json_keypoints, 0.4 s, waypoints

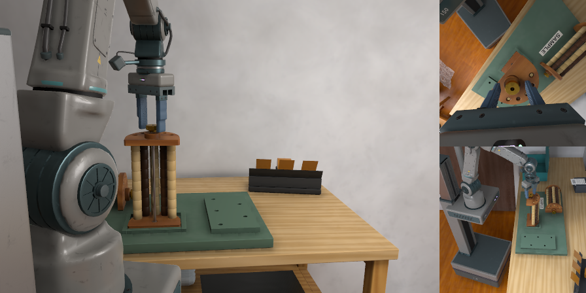R 492 18 282, 1 0 -100, 52 86 1, 52. Base. Camera -384 -264 431, 97 13 -21, 14 -99 1
{"arm": {"points": [491.2, 18.2, 402.0, 473.5, -12.6, 281.8, 511.0, 49.4, 282.2]}, "base": [0.0, 0.0, 0.000]}

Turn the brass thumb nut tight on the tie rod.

{"arm": {"points": [492.2, 18.2, 401.8, 506.6, -15.3, 281.8, 479.1, 51.7, 281.7]}, "base": [-0.1, 0.0, 0.000]}
